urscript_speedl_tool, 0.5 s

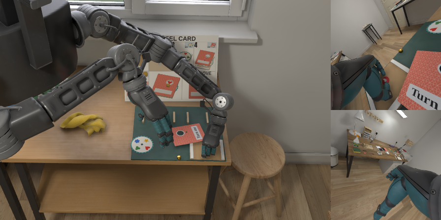R -9 816 765, 0 100 0, 71 0 -71, 96, tips 15 -12 123, 21 106 124, 4 106 125, -13 107 122. L 200 1243 1037, -1 100 -2, 35 2 94, 14, tips 17 -26 107, 17 -67 108, 6 -44 73, -10 -40 65. Base. Camera 1249, 2 70 72, 100 -3 0

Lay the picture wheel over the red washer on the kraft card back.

speedl(in_tool([0.000, 0.000, 0.000, 0.00, 0.00, 0.00]), a=5) # right
rq_move(0) # right
set_thumb([0.000, 0.000, 0.000]) # right
set_index([0.000, 0.000, 0.000]) # right
set_middle([0.000, 0.000, 0.000]) # right
set_ring([0.000, 0.000, 0.000]) # right
speedl(in_tool([0.045, -0.010, -0.052, 0.06, -0.12, 0.18]), a=5) # left
rq_move(193) # left
set_thumb([0.000, 0.014, -0.001]) # left
set_index([-0.002, -0.014, 0.000]) # left
set_middle([0.000, 0.000, 0.002]) # left
set_ring([0.000, 0.000, 0.003]) # left
set_base([0.000, 0.000, 0.000])
